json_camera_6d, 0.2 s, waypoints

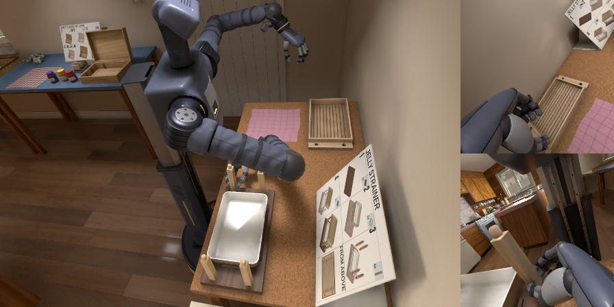R 16 120 1115, -26 94 -22, -93 -18 32, 17, tips 14 31 124, 21 63 125, 4 63 126, -12 56 121, -27 59 110. L 285 -413 1250, 16 71 68, -78 -34 53, 34, tips 15 -22 124, 21 -71 125, 4 -71 125, -13 -72 122, -28 -74 109. Base. Camera 917, -16 -71 -68
{"right": {"position": [0.016, 0.120, 1.115], "rotation": [-0.265, -0.292, -0.919, -0.929, -0.177, 0.324], "gripper": 0.017, "thumb": [0.014, 0.031, 0.124], "index": [0.021, 0.063, 0.125], "middle": [0.004, 0.063, 0.126], "ring": [-0.012, 0.056, 0.121], "little": [-0.027, 0.059, 0.110]}, "left": {"position": [0.285, -0.413, 1.250], "rotation": [-0.609, 0.618, -0.497, -0.776, -0.336, 0.533], "gripper": 0.034, "thumb": [0.015, -0.022, 0.124], "index": [0.021, -0.071, 0.125], "middle": [0.004, -0.071, 0.125], "ring": [-0.013, -0.072, 0.122], "little": [-0.028, -0.074, 0.109]}, "base": [0.000, 0.000, 0.000]}

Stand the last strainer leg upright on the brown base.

{"right": {"position": [0.015, 0.119, 1.114], "rotation": [-0.306, -0.306, -0.902, -0.922, -0.139, 0.361], "gripper": 0.002, "thumb": [0.015, 0.044, 0.120], "index": [0.020, 0.056, 0.123], "middle": [0.005, 0.057, 0.124], "ring": [-0.012, 0.056, 0.121], "little": [-0.027, 0.059, 0.110]}, "left": {"position": [0.285, -0.413, 1.250], "rotation": [-0.609, 0.618, -0.497, -0.776, -0.336, 0.534], "gripper": 0.034, "thumb": [0.015, -0.022, 0.124], "index": [0.021, -0.071, 0.125], "middle": [0.004, -0.071, 0.125], "ring": [-0.013, -0.072, 0.122], "little": [-0.027, -0.074, 0.109]}, "base": [0.000, 0.000, 0.000]}
